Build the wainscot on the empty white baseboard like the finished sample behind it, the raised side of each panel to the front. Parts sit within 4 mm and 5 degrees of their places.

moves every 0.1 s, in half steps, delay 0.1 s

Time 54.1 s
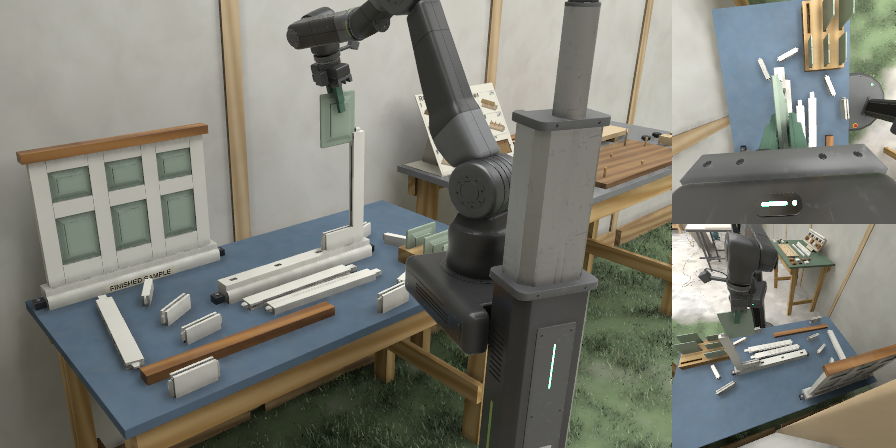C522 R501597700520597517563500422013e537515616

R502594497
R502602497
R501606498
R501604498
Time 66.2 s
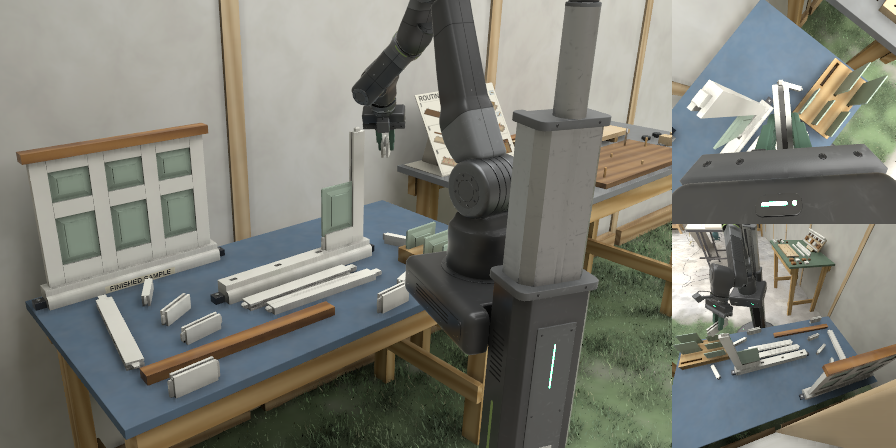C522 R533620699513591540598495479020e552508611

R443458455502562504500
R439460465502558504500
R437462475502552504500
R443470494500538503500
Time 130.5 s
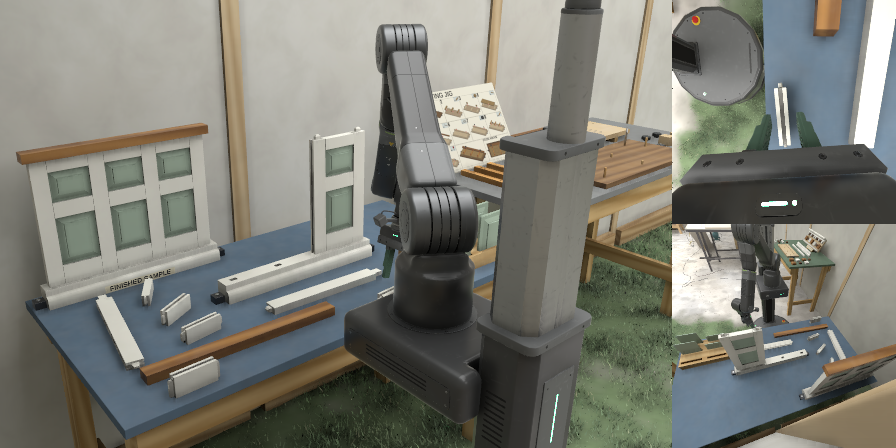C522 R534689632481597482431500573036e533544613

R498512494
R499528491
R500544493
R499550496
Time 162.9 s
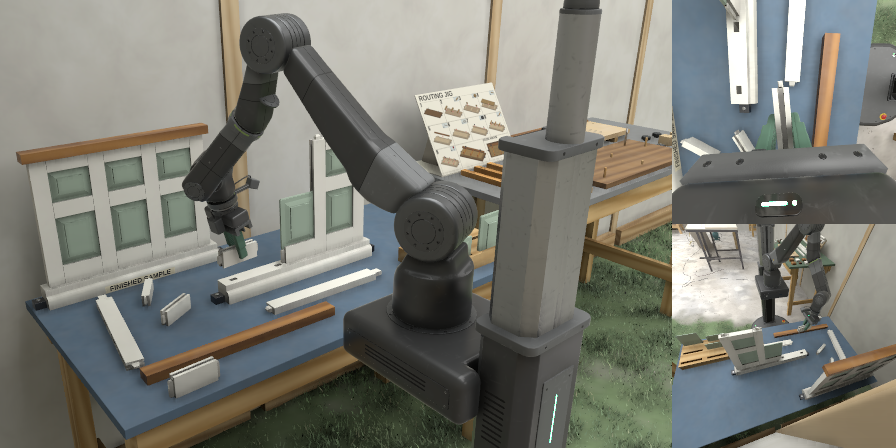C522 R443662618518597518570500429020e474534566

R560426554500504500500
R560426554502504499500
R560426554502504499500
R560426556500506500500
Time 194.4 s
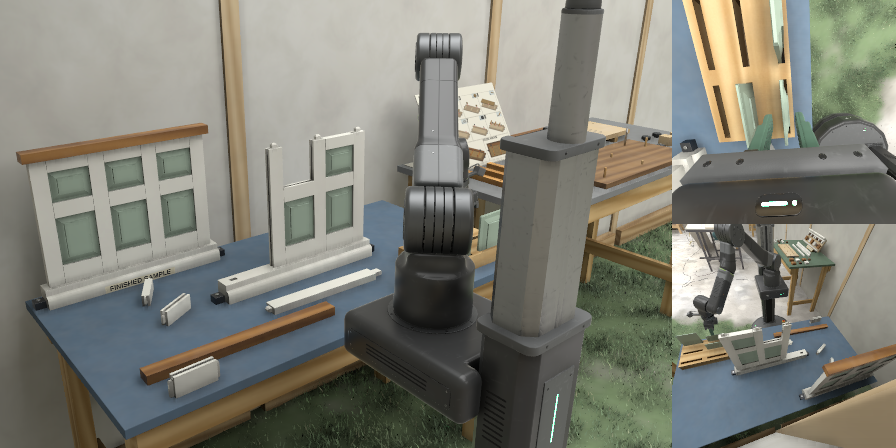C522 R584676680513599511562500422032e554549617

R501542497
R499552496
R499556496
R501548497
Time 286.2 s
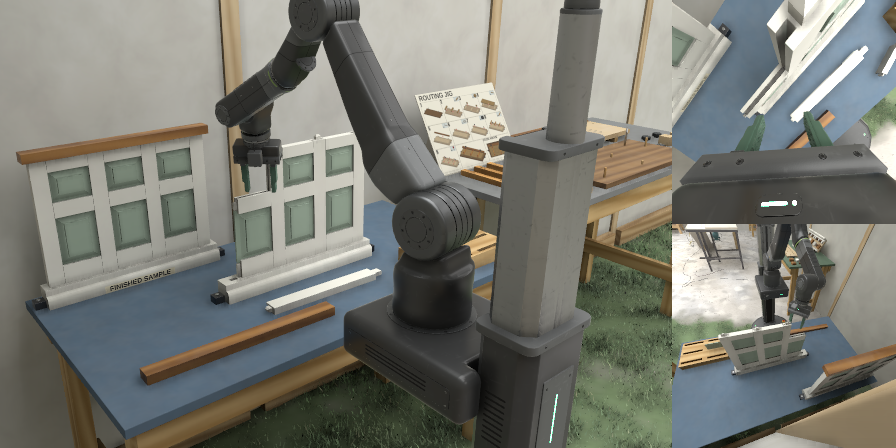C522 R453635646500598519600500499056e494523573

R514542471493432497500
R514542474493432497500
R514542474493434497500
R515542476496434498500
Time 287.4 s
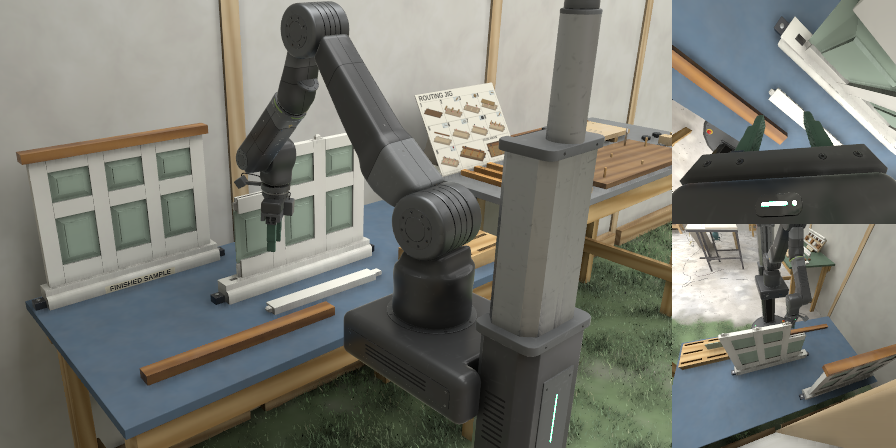C522 R461666631494600500505500600056e489532582

R508560487501436494500
R509560492502442496500
R507554493502452496500
R504546495502462496500
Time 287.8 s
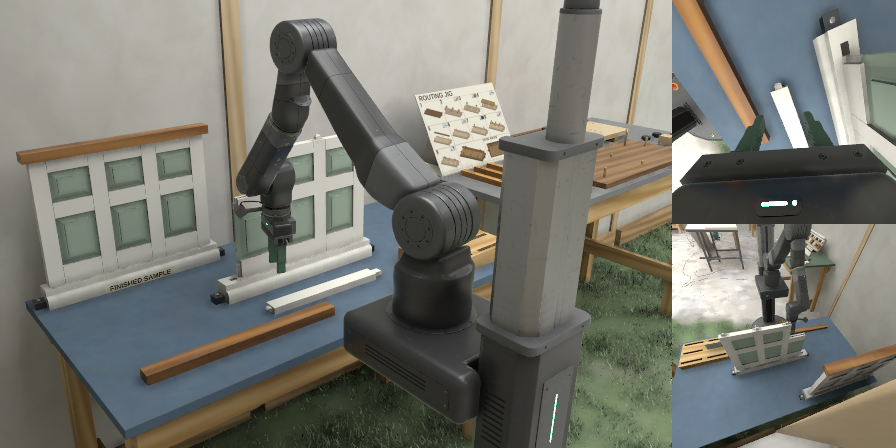C522 R463679628498600499458500591056e483541586

R503538498502474499500
R502530499
R502518499500498500500
hold
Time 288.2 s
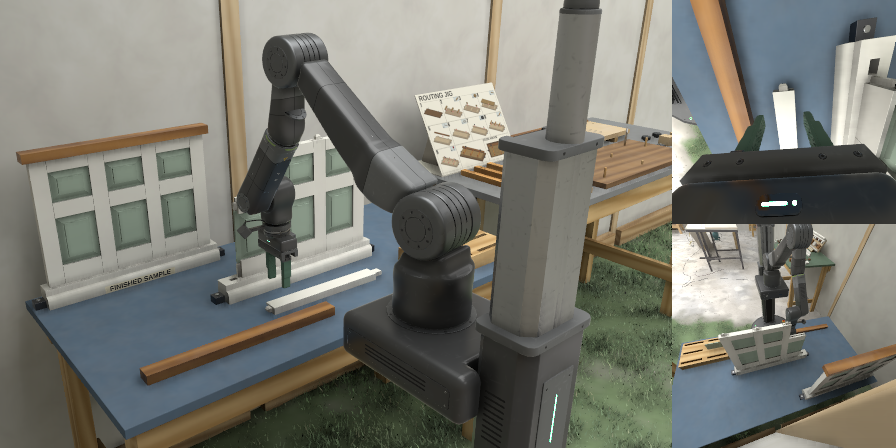C522 R463689628500600500440500580056e479547589

hold
hold
R503510501
R504524502
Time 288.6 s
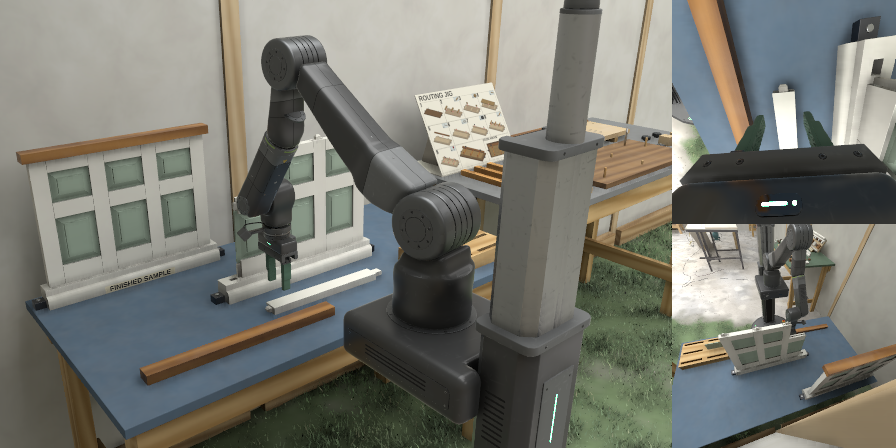C522 R463690628500600500440500580056e479548590

R504540502
R504552502
R503552501
R502546499
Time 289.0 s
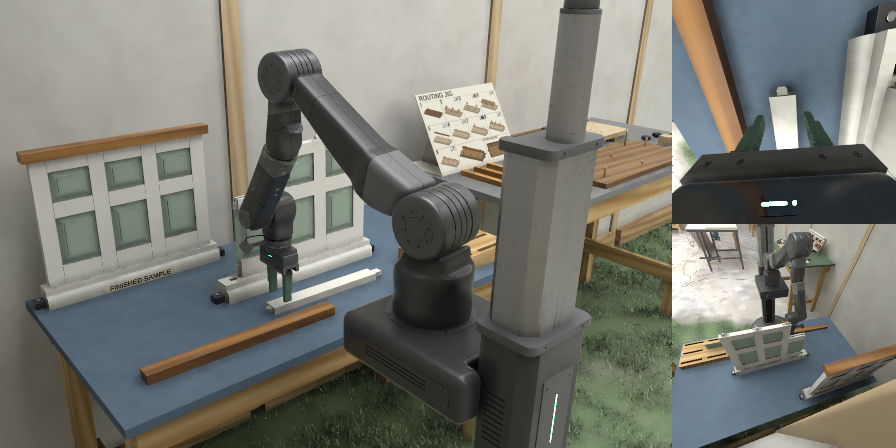C522 R464700629500600500440500580056e476555593

R500534500
R502522499
hold
hold
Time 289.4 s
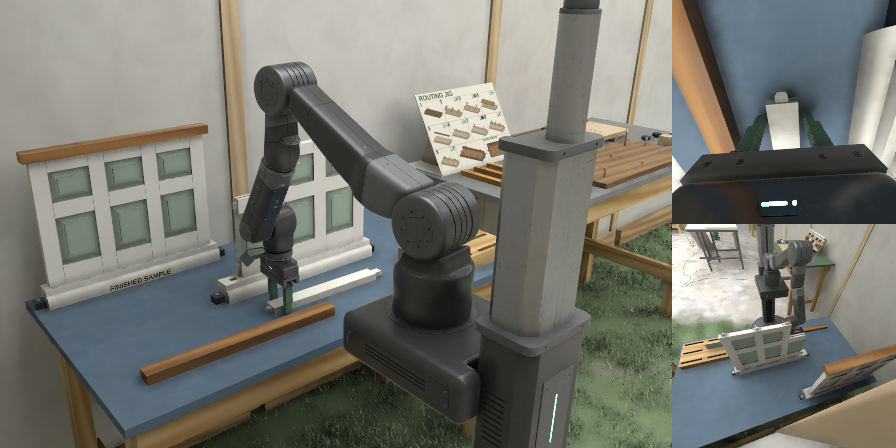C522 R464706629500600500440500580056e474562595

R500498500501500502497
hold
hold
hold
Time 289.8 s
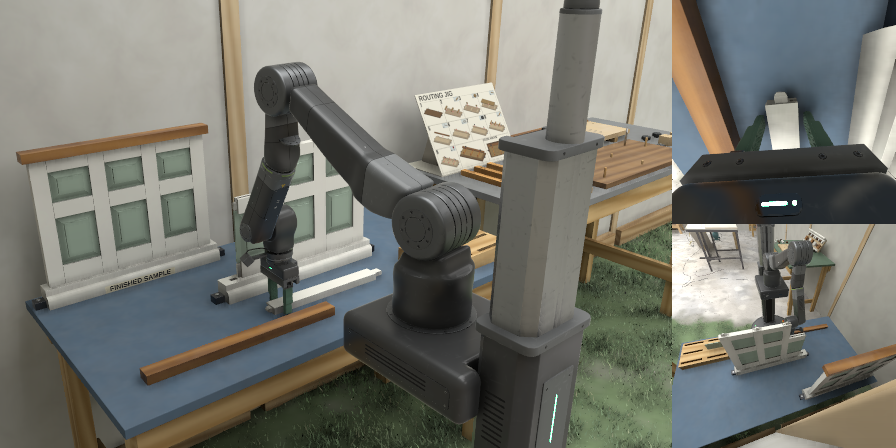C522 R464706629500600500440500580054e474562596

R502498499500500500497
hold
R502498499500500500497
hold
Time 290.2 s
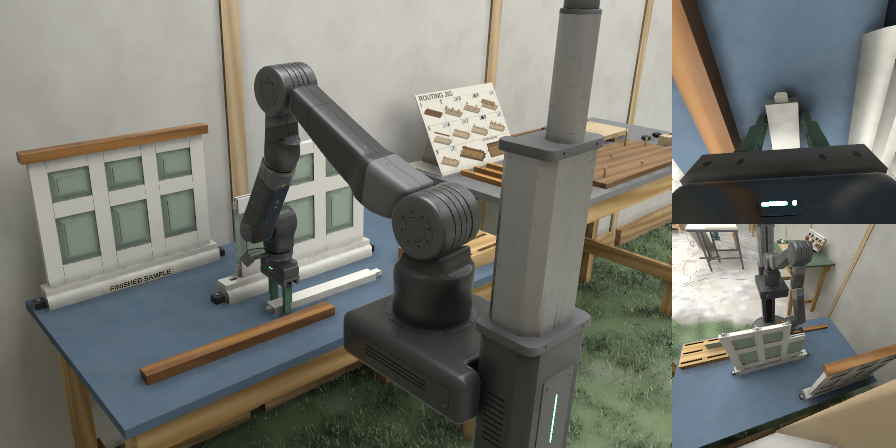C522 R464706629500600500440500580047e474562596

R502500499500500500497
hold
R502498499500500500497
hold
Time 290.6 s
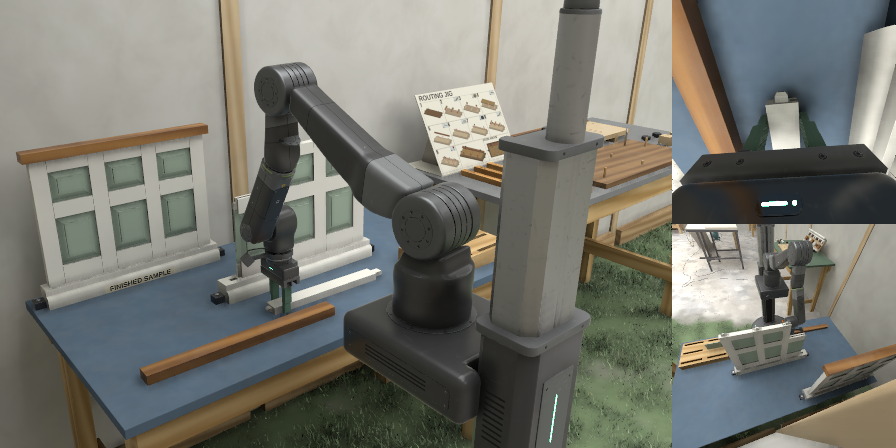C522 R464706629500600500440500580041e474562596

R502498499500500500497
hold
R500498500
R500488500
R502474499
R502458499
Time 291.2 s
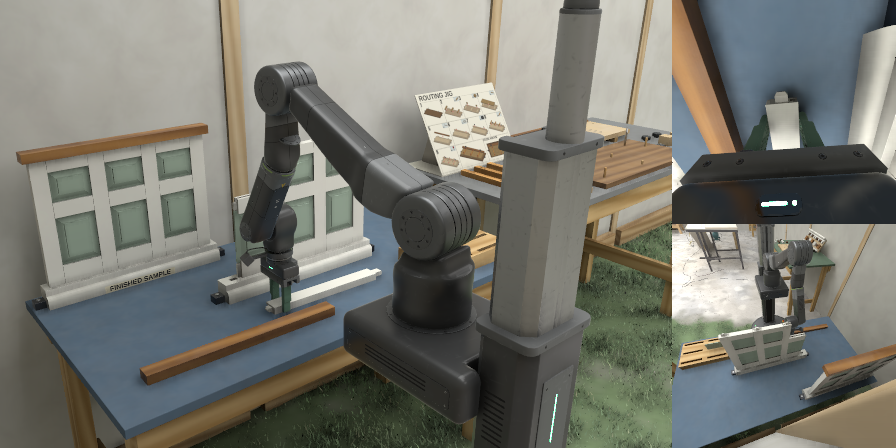C522 R464706629500600500440500580040e474561595

R502444499
R503430501
R503418501
R506408501
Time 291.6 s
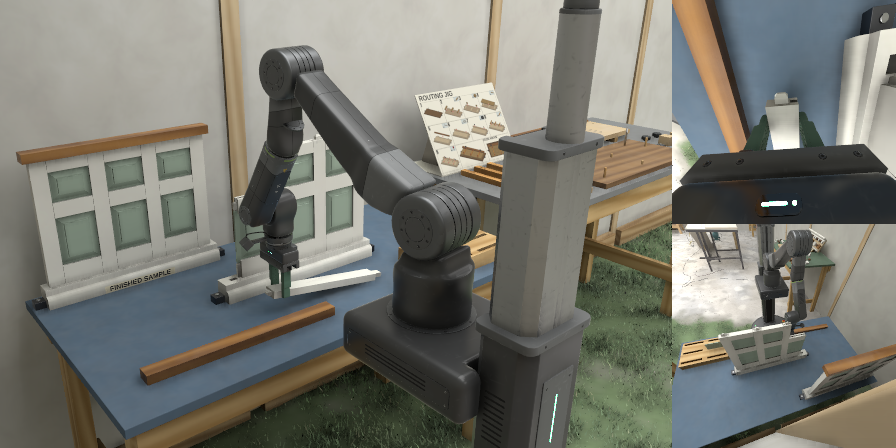C522 R464694629500600500440500580040e478551592

R507400503
R509398503
R511398505
R509398506
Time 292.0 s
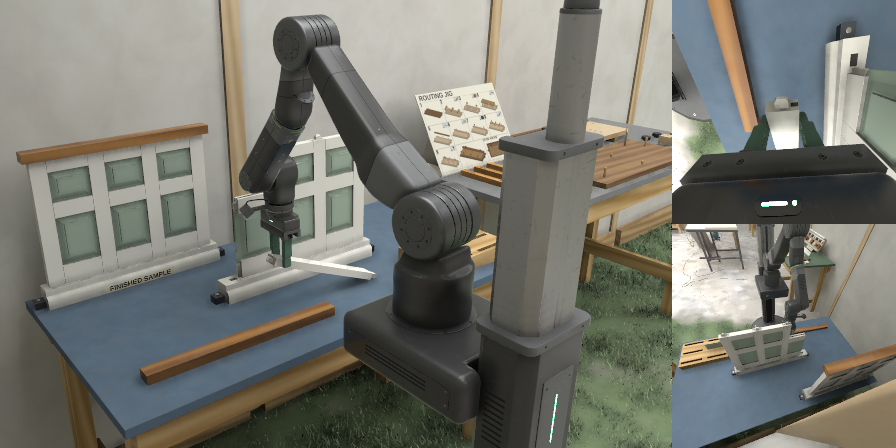C522 R465673630500600500441500580040e487536584

R510398508
R513400508
R513404508
R512418507
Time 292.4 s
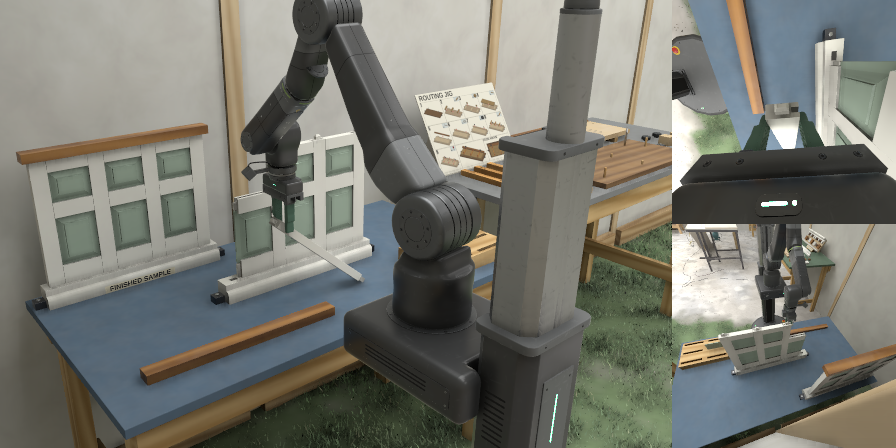C522 R467651631500600500440500580040e497523576

R511436505
R508456504
R507470503
hold
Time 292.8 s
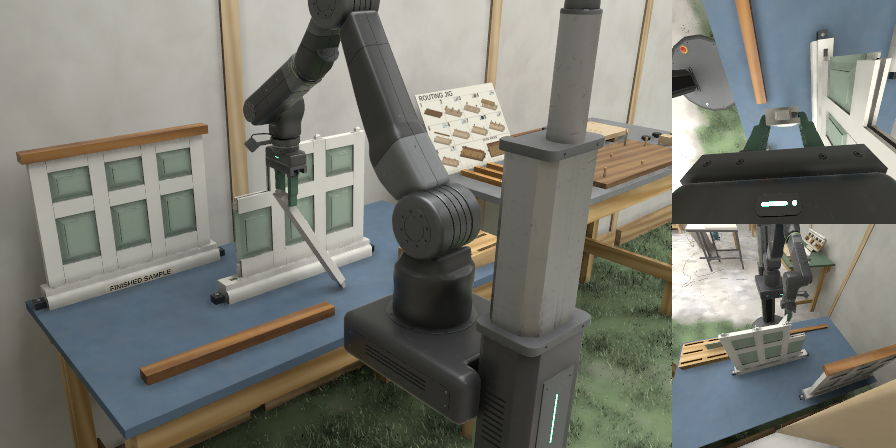C522 R470636633500600500440500580040e503517571

R502494499
hold
hold
R502498499502500499490
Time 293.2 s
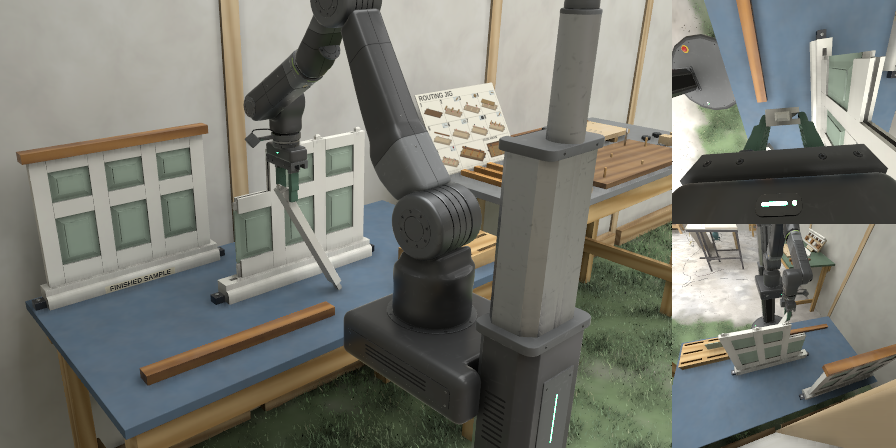C522 R470634633500600500440500580040e504517570

R502498499502500499490
R502498499500500500490
hold
hold
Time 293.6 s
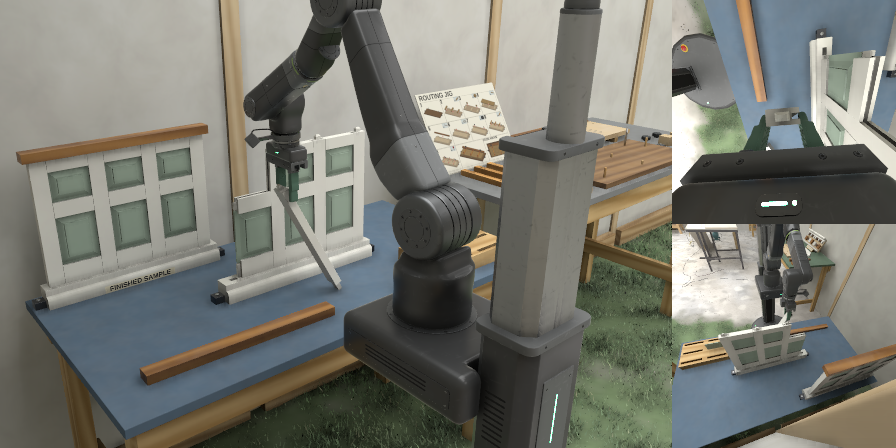C522 R470634633500600500440500580040e504517570

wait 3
R501484497
R501466497
R499440498499510503500
R499422498497522507500
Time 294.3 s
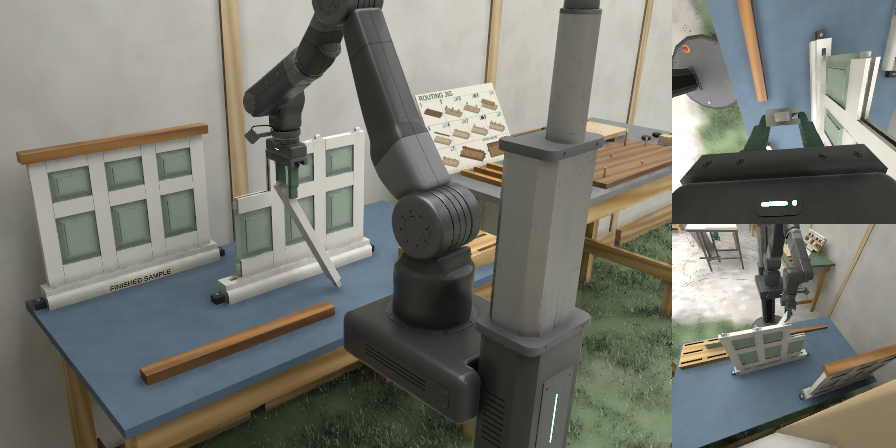C522 R470631633500600500440500580040e505515569

R497400499495534511500
R493384500495544513500
R487378499496552515500
R486378500497558517500
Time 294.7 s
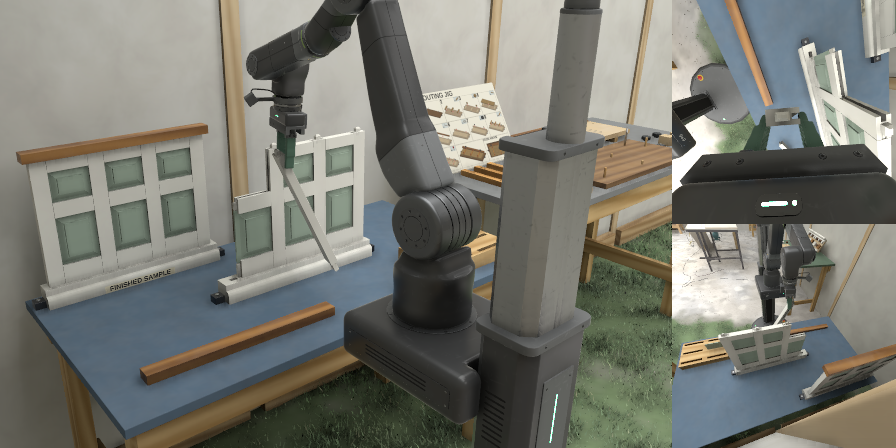C522 R469610633492600497462500593040e513510562

R482380502498560518500
R476384504502560521500
R470388506503560519500
R464392507503560519500
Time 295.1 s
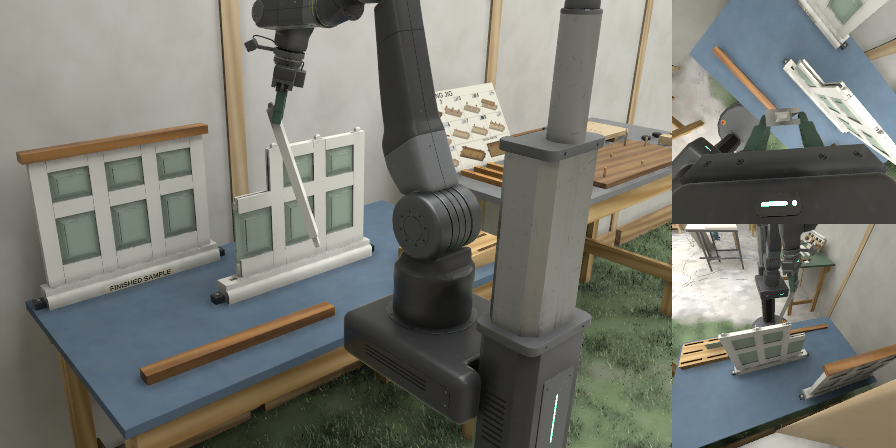C522 R464584634477597502507500600040e521505553

R451400509505558518500
R437410511508556516500
R422434514510552515500
R414460515509546513500
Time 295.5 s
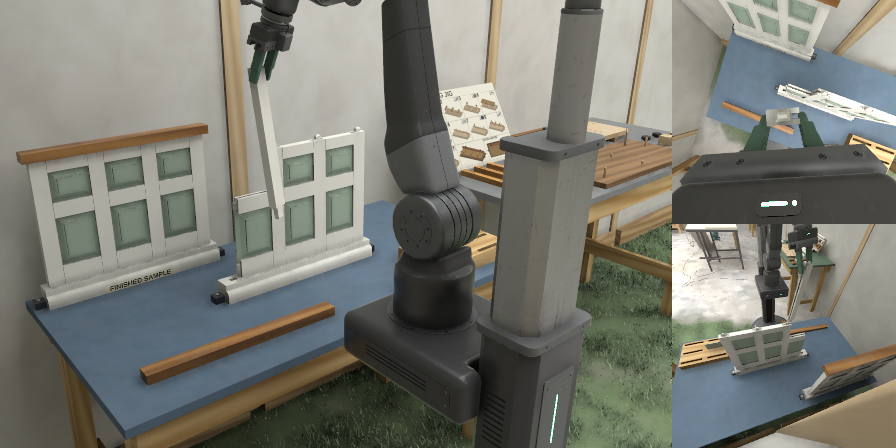C522 R454562636469593518549500587040e523503548

R415482517508538512500
R424496520508532509500
R449514520506524506500
R473526518503514505500
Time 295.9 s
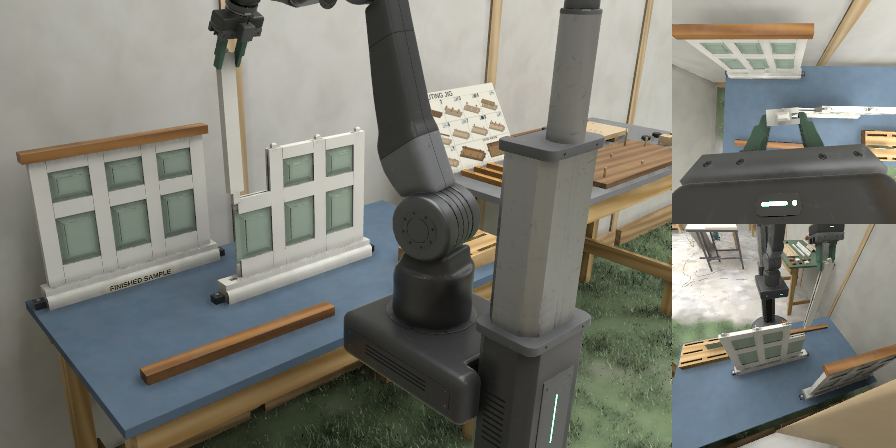C522 R435557640469589534573500568040e513506550

R493526512502506503500
R504518507
R507510503
hold
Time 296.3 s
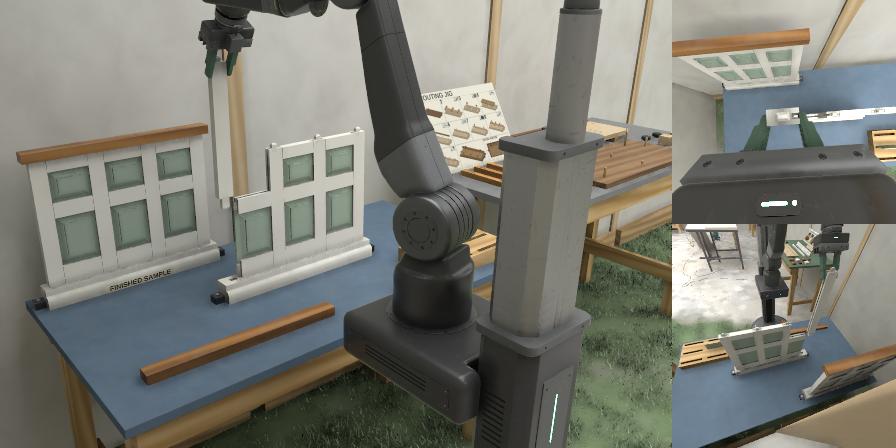C522 R431562643470588538578500563040e510507552

hold
hold
R502498499
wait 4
R506500498
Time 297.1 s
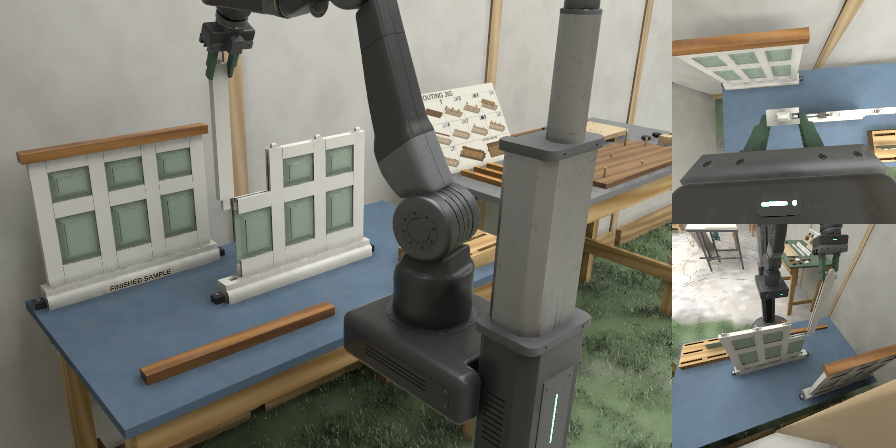C522 R431563644470588537578500563040e510508552

R511504498
R509506499
R503504498
R502508499
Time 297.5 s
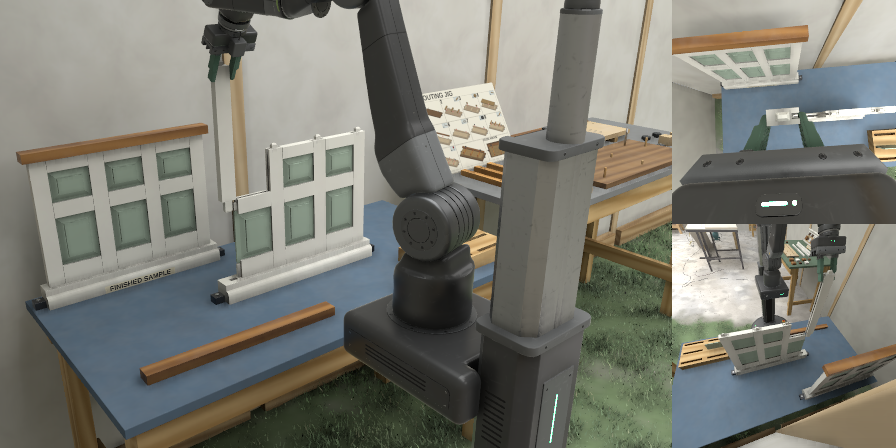C522 R433564644470588537578500563040e511507552

R502510499
R503512498
R503512498
R502512499
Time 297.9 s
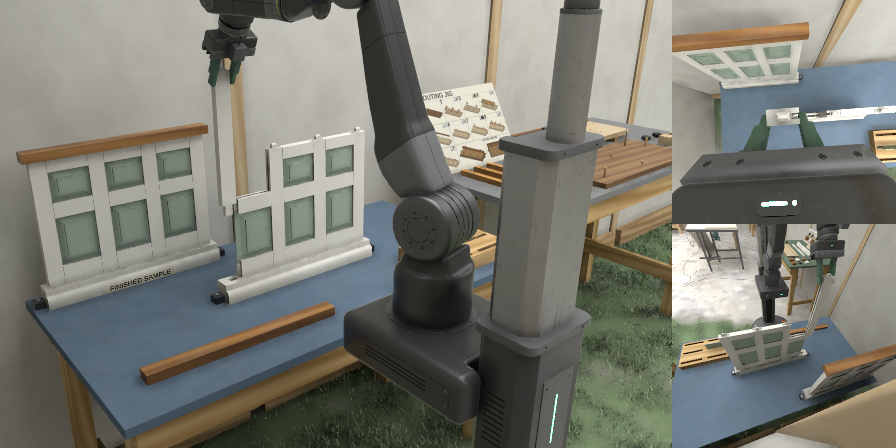C522 R433567644470588537578500563040e511507552

R502516499
R503522498
R502526499
R500538500500502500500
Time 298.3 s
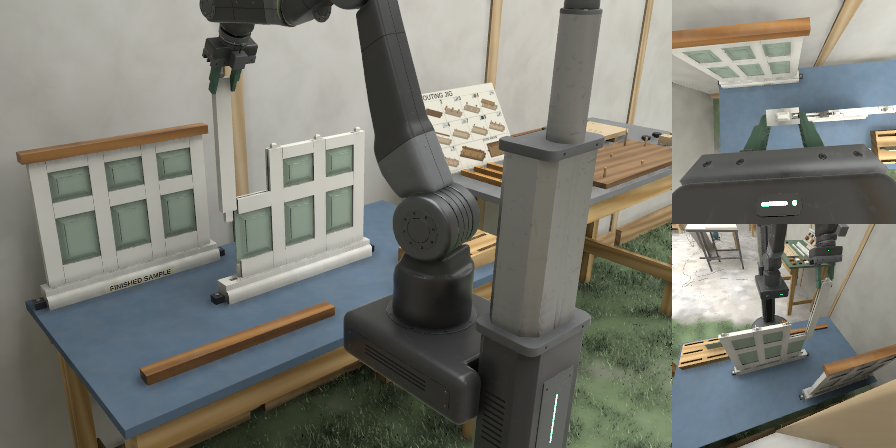C522 R433572644470588537578500563040e510508552

R500552500499502498500
R500570500
R501582502498502501500
R501586502
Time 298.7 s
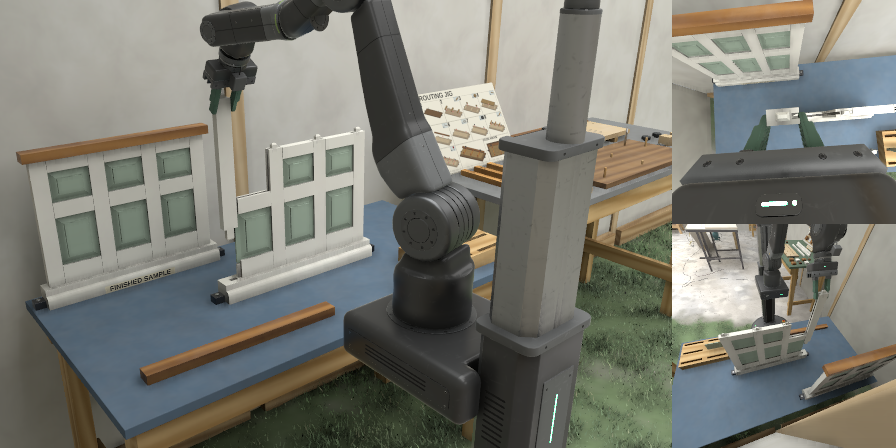C522 R432586644471588537578500562040e508509554

R501582502499502498500
R503570501
R502554499
R502538499
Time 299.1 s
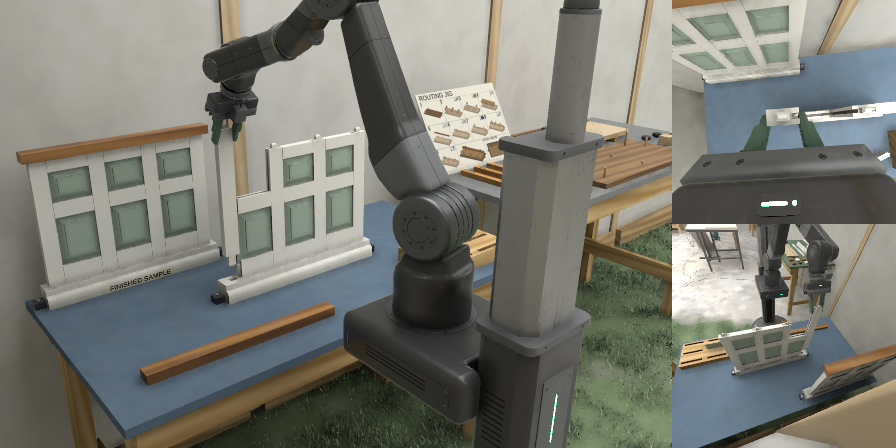C522 R432603645471588537579500561040e503512558

R502524499
R507518500
R508516502
R506514501
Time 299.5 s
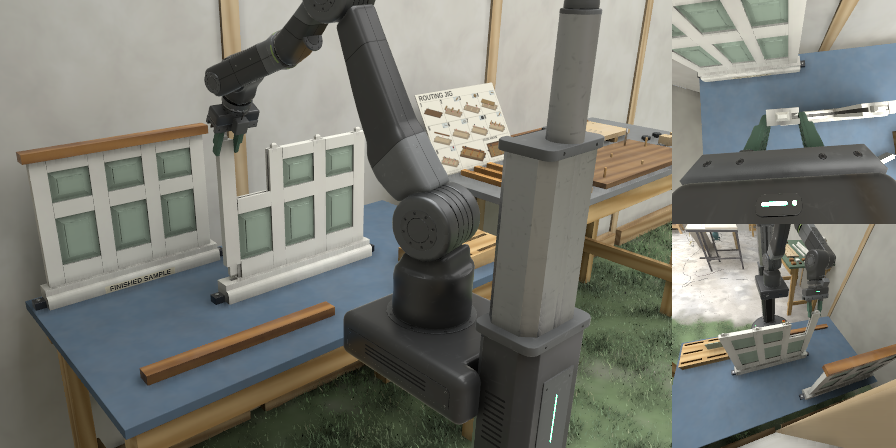C522 R432609645471588537579500561040e501514560

R504512499
R503512498
R503512498
R502518499
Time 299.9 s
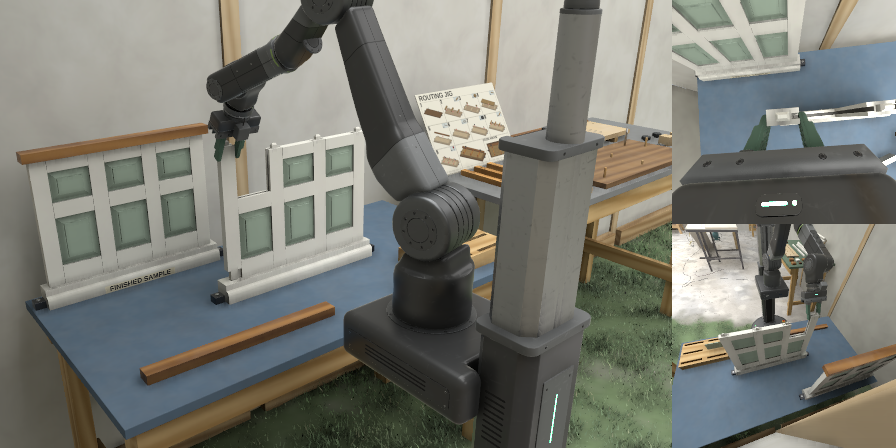C522 R433612645471588537579500561040e500514561

R502522499
R502522499
R502520499
R502516499
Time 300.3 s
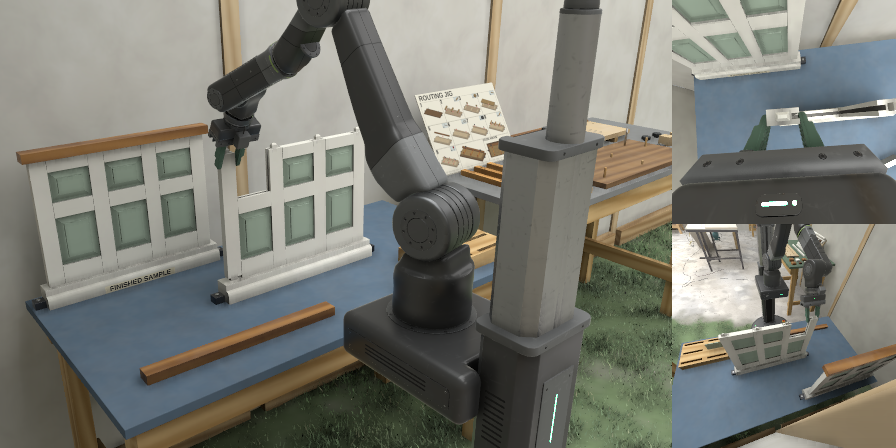C522 R433617645471588537579500561040e499516563

R503510498
hold
hold
hold
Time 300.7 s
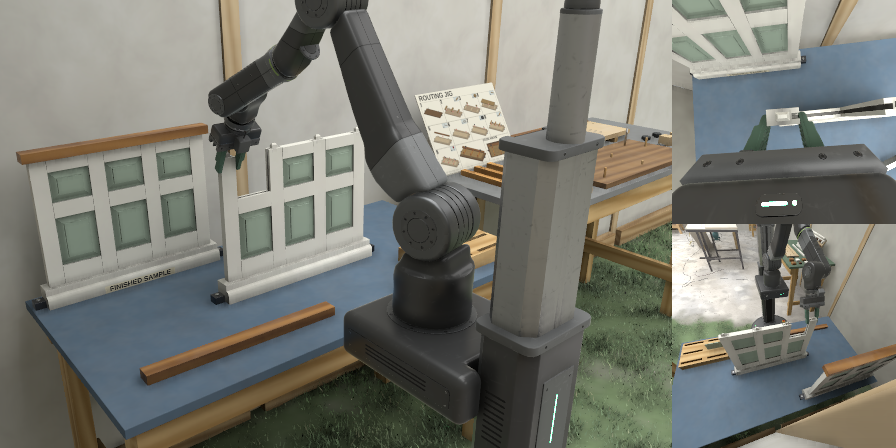C522 R433619645471588537579500561040e498516563

R502502499500500500515
R502502499
hold
hold
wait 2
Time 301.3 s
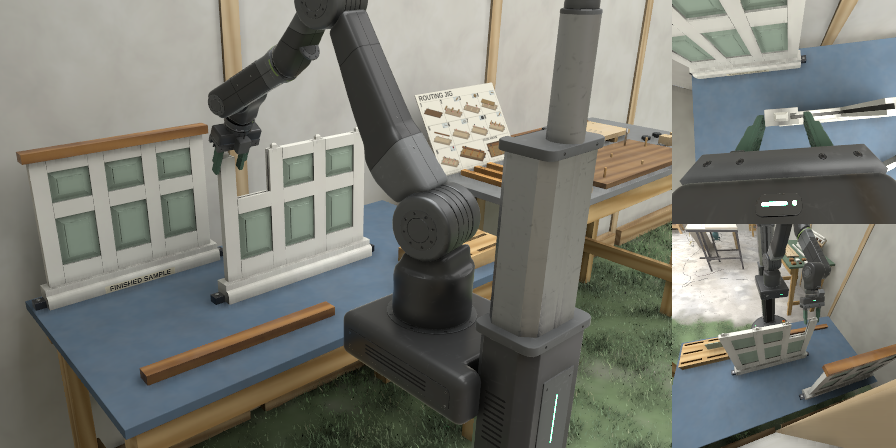C522 R433620645471588537579500561055e497517564

R502494499
R504482495
R507468493
R512450489
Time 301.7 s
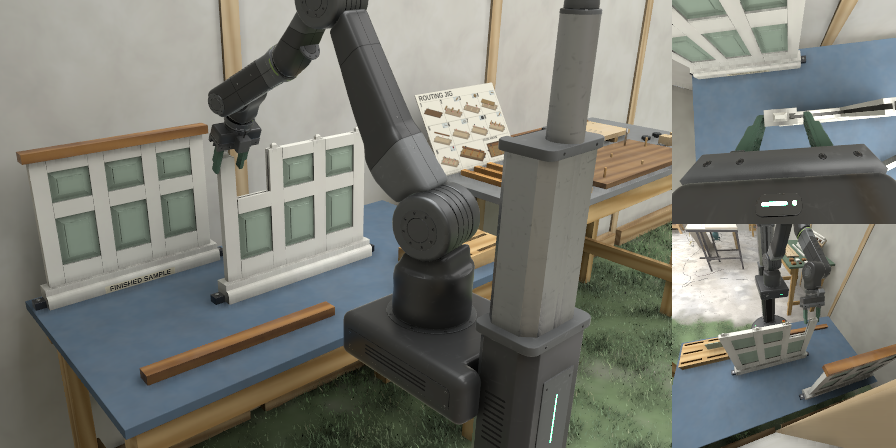C522 R433618645471588537579500561055e498516563

R519440489
R539454500499504498500
R561480512497508499477
R581504523497514499500
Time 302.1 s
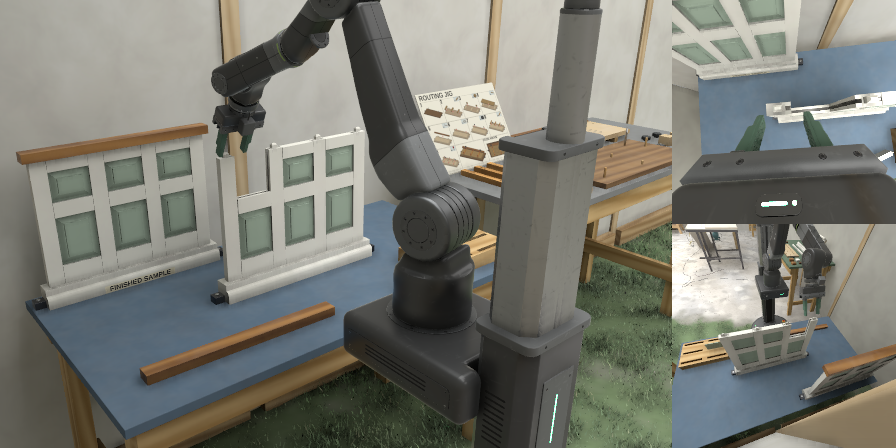C522 R437608644472588537580500560055e504512559

R595518530496520498500
R602530533495526496500
R603536534495528496500
R603540534495530496500
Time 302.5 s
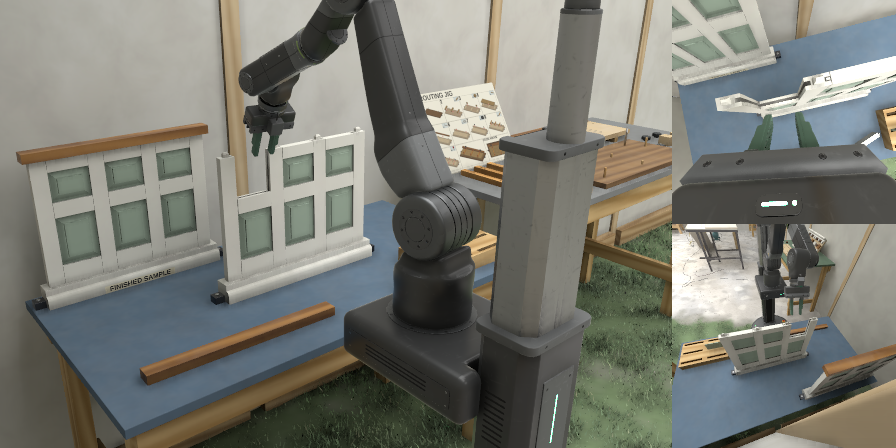C522 R457611650479590538588501548032e511510561

R601542536495532496500
R600546534494534499500
R598544535494536499500
R598546535493538497500
